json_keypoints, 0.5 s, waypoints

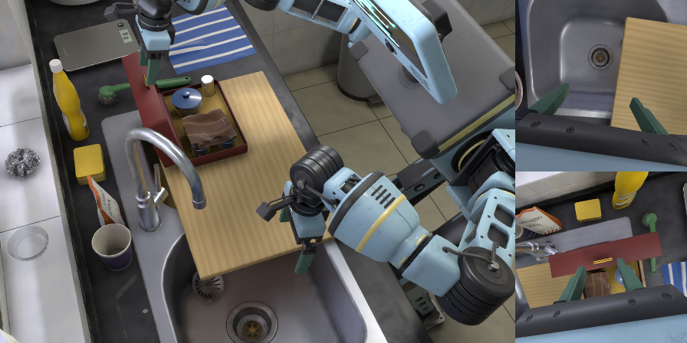R 688 -236 236, 25 0 -97, 1 -100 0, 56. L 520 224 131, 17 -2 -99, -11 -99 0, 110. Base. Camera 784 821 1141, -20 -60 -77, -95 33 -1
{"right": {"points": [658.0, -236.4, 352.2, 687.3, -198.3, 236.0, 688.4, -273.9, 236.1]}, "left": {"points": [500.5, 226.1, 249.1, 513.4, 159.5, 130.8, 527.6, 288.7, 130.9]}, "base": [0.0, 0.0, 0.000]}

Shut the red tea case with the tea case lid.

{"right": {"points": [666.6, -238.0, 321.3, 695.9, -199.9, 205.1, 696.9, -275.5, 205.2]}, "left": {"points": [501.1, 226.1, 248.7, 513.9, 159.5, 130.3, 528.1, 288.7, 130.5]}, "base": [-0.1, -0.1, 0.000]}
